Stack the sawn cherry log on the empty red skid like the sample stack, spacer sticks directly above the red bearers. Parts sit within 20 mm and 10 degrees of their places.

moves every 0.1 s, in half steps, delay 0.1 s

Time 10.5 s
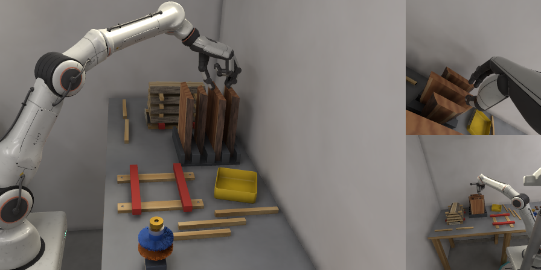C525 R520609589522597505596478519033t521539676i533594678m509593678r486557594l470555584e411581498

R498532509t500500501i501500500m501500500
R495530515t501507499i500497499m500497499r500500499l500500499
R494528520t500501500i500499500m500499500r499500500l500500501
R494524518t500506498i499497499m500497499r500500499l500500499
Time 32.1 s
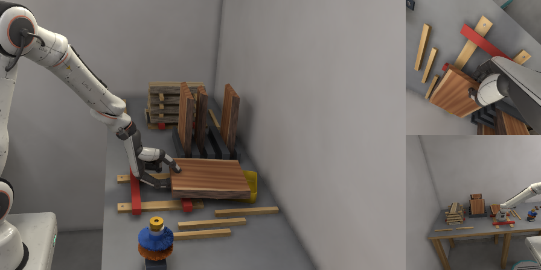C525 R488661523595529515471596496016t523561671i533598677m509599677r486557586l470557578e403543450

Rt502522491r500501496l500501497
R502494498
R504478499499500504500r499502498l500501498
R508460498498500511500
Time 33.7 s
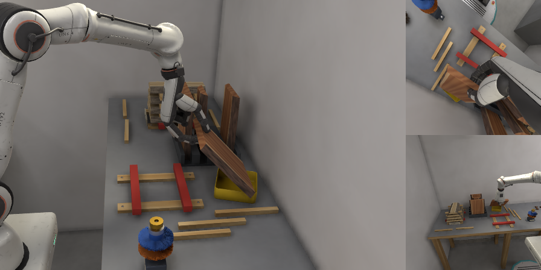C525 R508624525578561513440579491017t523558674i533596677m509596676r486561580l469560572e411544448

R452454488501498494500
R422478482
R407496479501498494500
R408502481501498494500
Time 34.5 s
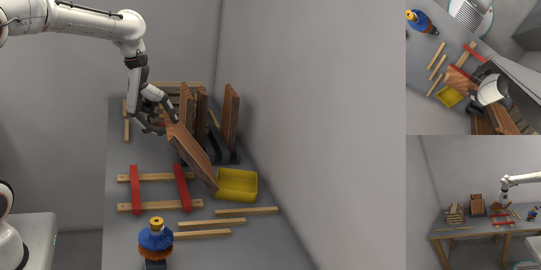C525 R480618520580559516443581488018t523557674i533597677m509596676r486561580l469560572e395538432

R440514487502498498500
R459508491
R480504492
hold
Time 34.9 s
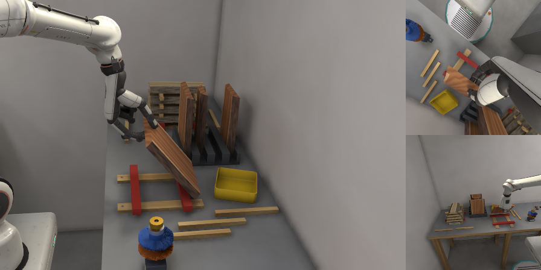C525 R467622518580558517444582488018t523558674i533597677m509596676r486561580l469560572e390537425

R500496498
Rt502530485m500488496
R500498498
R504508499501500496500
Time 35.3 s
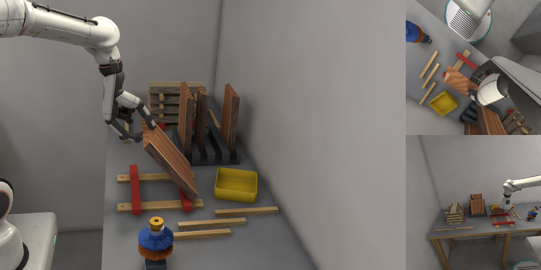C525 R466623518579558517443581488018t523558674i533597677m509596676r486561580l469560572e390537425

R507522503501502494500
R496536501500502492500
R479542496502500489500
R463540490503500487500
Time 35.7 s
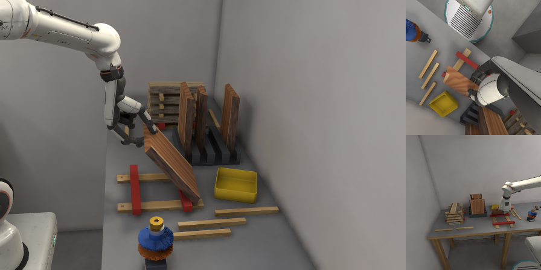C525 R467627518581557516444582489018t523558674i533597677m509597676r486561580l469560572e391537427

R452540486505500485500
R450544486505500485500
R454548488505498485500
R459552489503498485500
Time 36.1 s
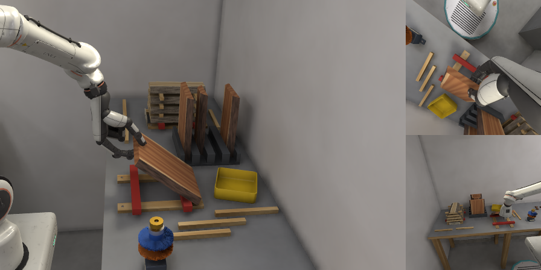C525 R460636517586549517452587491017t522560673i533598678m509598677r486561580l469560572e389537424

R463556488503500485500
R467558489502500489500t503525488i499483496m499484495
R471556490501500494500
R479546490
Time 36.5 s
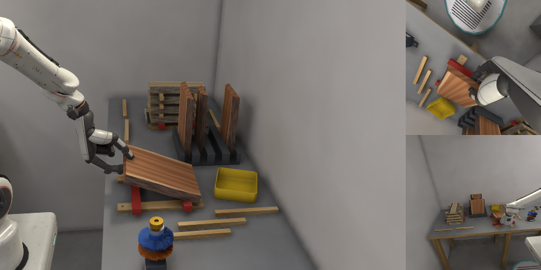C525 R451650515591537518464593493016t522563671i533600678m509600678r486561580l469560572e389537428

R486536491t503522489i498481494m499482493
R490520494
Rt502520490i498480494m499481492
hold
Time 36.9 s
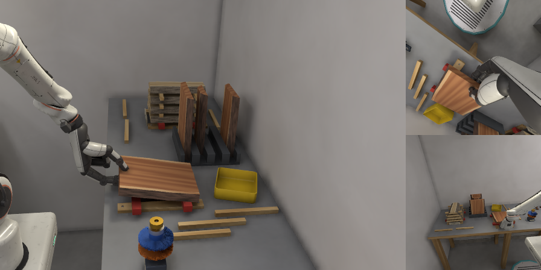C525 R448658514592535518465594493014t523565670i534601678m509601679r486561580l469560572e390538432

Rt503519491m500480492
R499502496499500504500t502514494i498484496m500485495
R502504498500500508500t501505498i499495499m500495498
R502506498500500510500t500499500i500501500m499500500
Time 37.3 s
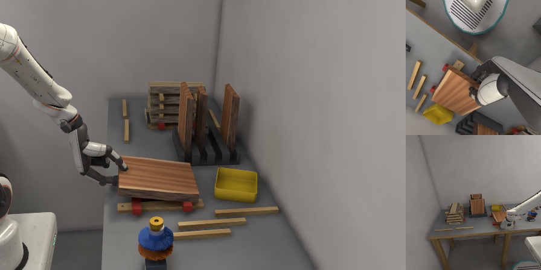C525 R448658514591536518465593493015t523565670i534601678m509601679r486561580l469560572e390538432

R504506499498500511500i500501500m499501500
R504508499498500511500t500498501i500501500m500501500
R504508499498500511500t500497500i500501499m500501499
R504508499498500511500t500497500i500501499m500501499
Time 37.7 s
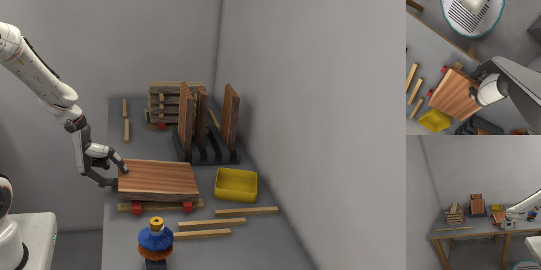C525 R448660514589543518458590492020t523563670i534604679m509604680r486561580l469560572e390538433

R504510499498500511500
R502510500498500509500
R504508499498500509500
R504506499498500511500i500497500
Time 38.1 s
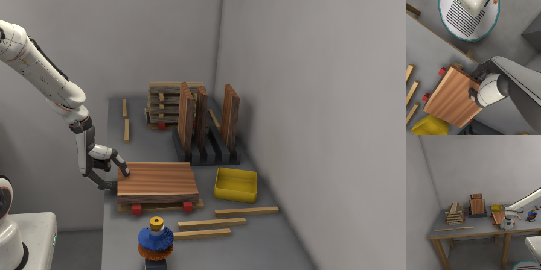C525 R449663514585549517452587490025t522561670i534608678m509607679r486561580l469560572e391538434

R502506500500500510500m500498499
R502508498498500511500i499496500m500497499
R499508496498500509500i499496500
R495508497498500509500i499496500
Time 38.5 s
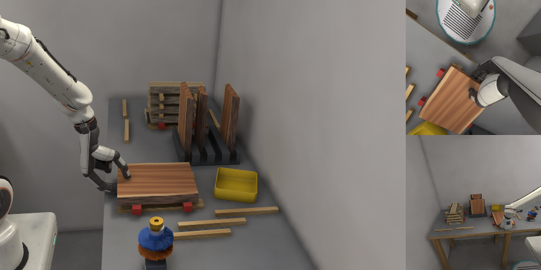C525 R449666515582555516446583489025t522561670i534607678m509606679r486561580l469560572e392538436

R487504495
R478502493
R474500491m500499501r501500500l499500500
R474500491t500504499i501501500m500498501
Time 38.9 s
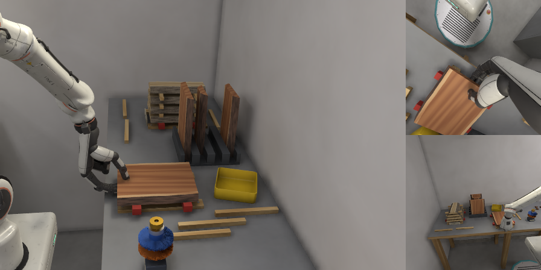C525 R447667514579559516443581489025t522557671i533603678m509604678r486561580l469560572e392538435

R476500491t500505499m500497501
R480500492i501500500m500497500r499500500l501500500
R489500494t500505498i500498500
Rt500505498i500496500
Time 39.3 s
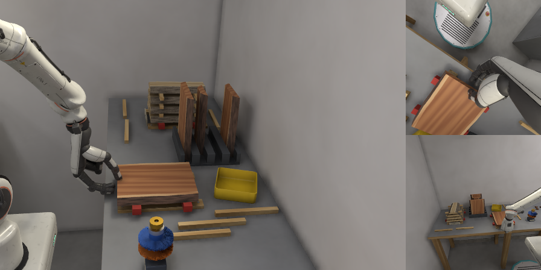C525 R442666513580558516443581489023t522558672i534604678m509601679r487561580l468560572e391538433

R499502496t500506498i500495500m500499500
Ri500497500
R499500496
R501492496t500488502i500504500m500503499r500499502l500499502
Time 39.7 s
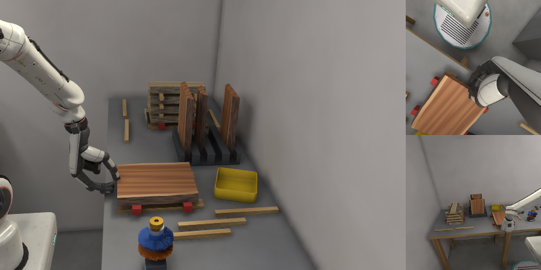C525 R441666513579559516443581489019t522559671i534599678m509600679r486561580l468560572e391538433

R503486497t500476504r500497509l502496505
R505480497t500471505i500503500r500499507l501498505
R506478499t499482504r500499504l501498508
R508482498r500500503l501499506
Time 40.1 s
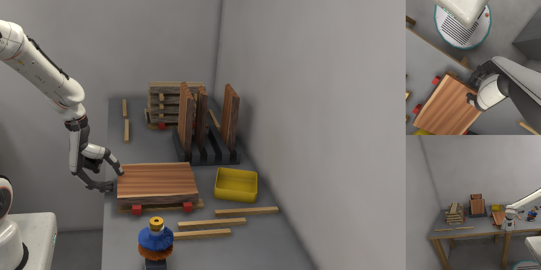C525 R441664513579559516442581488042t522540675i534603678m509603678r486558587l469556576e391538431

R512490499t500498501l501499506
R515496501t500499500r500500503
R513500501r500500503
R513500501m500499500
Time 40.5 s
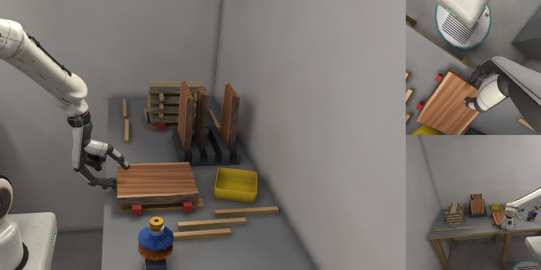C525 R444661513579559516442581488050t521532677i534603678m509603678r486558590l470555584e391538430

R512498499r500499502
R510498500r500499502
hold
Rm501498500
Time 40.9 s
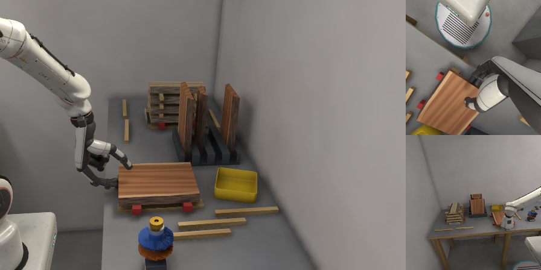C525 R445662513579559516442581488051t521531677i534603678m509603678r486558593l470556584e391538431

Ri500499500
hold
hold
R495482497t500502500i500496500
R491464498502502500500t500508500i500494500m499499500
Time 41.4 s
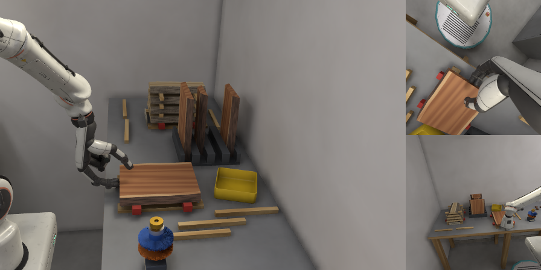C525 R446662513579559516442581488050t521531677i534602678m510603678r486557593l470556584e391538431

R491446496502510500500t500510500i500494500
R497444495504518499500t500504500i500494500
R507460496506528499500t500503500
R518482498506536499500t501507498i499495498m500494498r500500499l500500499
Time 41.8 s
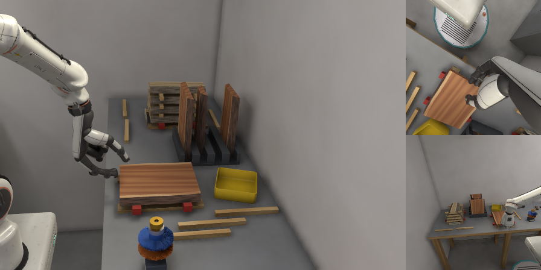C525 R444652512580558512442581494038t521539677i534595678m509602678r486557593l470556584e389537425

R522496499506538499500t500501500i500499500m500497500r500500501l500500501
R524494499508538498500t500500501m500495500
R524494497508538498500t499498501i500501501m500497501
R524494497508536498500m500495500
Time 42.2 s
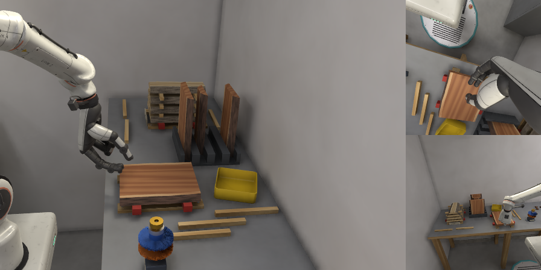C525 R449649511581558492443581514032t522541676i534592678m509598678r486557594l470556585e391537429

R522494497508536498500t500507498i499497499m500497499r500500499l501500499
R522494497507536496500t500499500i500500499m500497500
R524494499509536496500t500498500i500501500
R522496499510536498500
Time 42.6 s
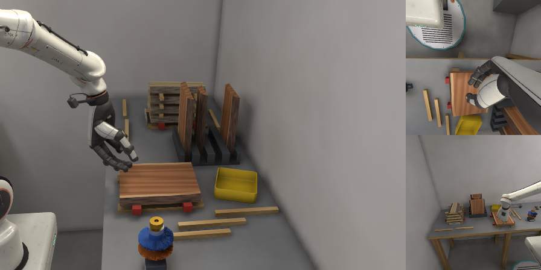C525 R453648510577558473451581534026t521544676i533590677m509593677r486557594l470556584e393538434

R520496500510536498500r500500501
R521498502509536496500
R521498502507536494500
R521498502507536494500
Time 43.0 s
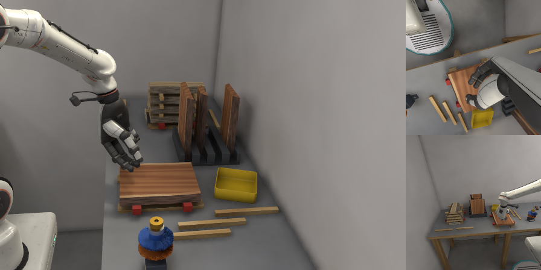C525 R458647510568559457465578551030t521541676i533593678m509592678r486557594l470556584e395539438

R521498502509536496500
R520498500509536496500
R520496500509536496500
R520498500509534496500
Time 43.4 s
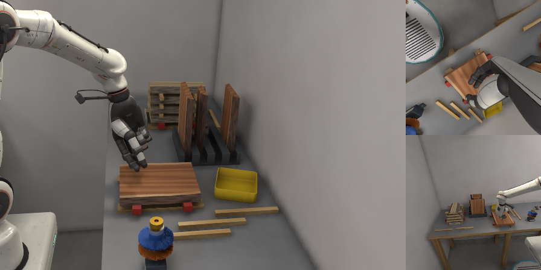C525 R462647509555560443483575563030t521540676i533593678m509592678r486557594l470556584e398540442

R523498501509534494500
R522498499509534494500
R521498502509536494500
R523500503509536494500
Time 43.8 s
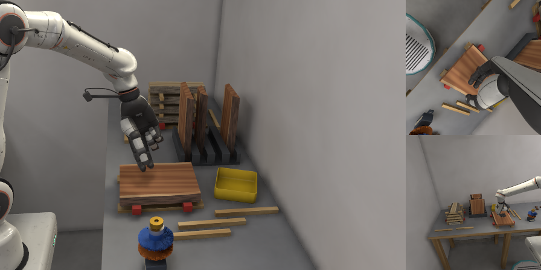C525 R466647509540563434504571570030t521540676i533593678m509592678r486557594l470556584e401541446

R524502505509534494500
R525500503508534492500
R525500503508534492500
R525500503508536492500
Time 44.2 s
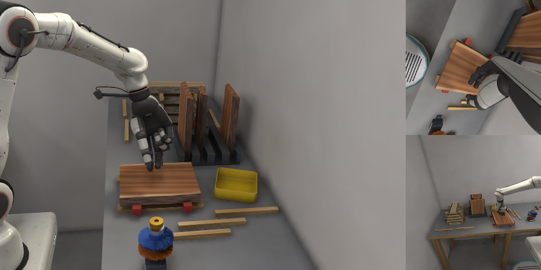C525 R470648510524566429526566570030t521540676i533593678m509592678r486557594l470556584e404543449

R525502503509536494500
R525502503509536494500
R525500503508534492500
R525500501508534492500
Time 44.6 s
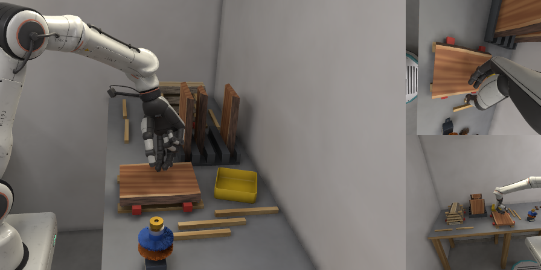C525 R475649511507570429548560564030t521540676i533593678m509592678r486557594l470556584e408545452

R525500501508534492500
R529502500508536492500
R531502501508536490500
R533504501510536490500
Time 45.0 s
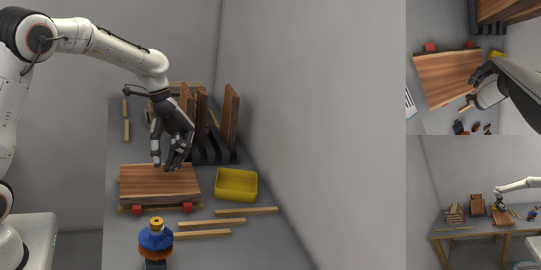C525 R480649512492575434567553552030t521540676i533593678m509592678r486557594l470556584e411547455

R533504501510534490500
R533502499508534490500
R531502499508534490500
R531502499508534490500
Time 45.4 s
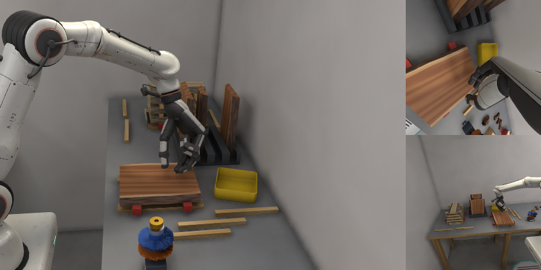C525 R487651513481580444583544534030t521540676i533593678m509592678r486557594l470556584e415549457

R533502499508534490500
R533504499508536490500
R532502497508536490500
R534502497508534490500
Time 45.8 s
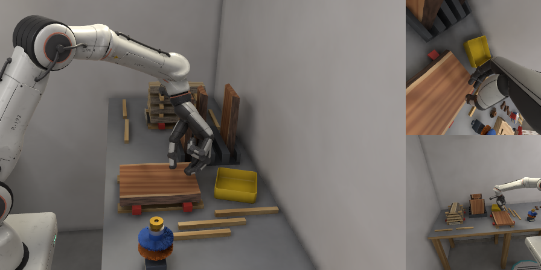C525 R493652514473585455592537513030t521540676i533593678m509592678r486557594l470556584e420551459

R536502494508534488500
R537504492508534488500
R539504489508534488500
R541502489508534488500
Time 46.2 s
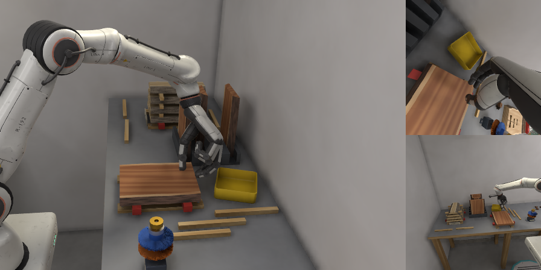C525 R501653514469590469595529490030t521540676i533593678m509592678r486557594l470556584e424554460

R539502489508534488500
R539502489507536486500
R537502490508534488500
R539502489508534488500
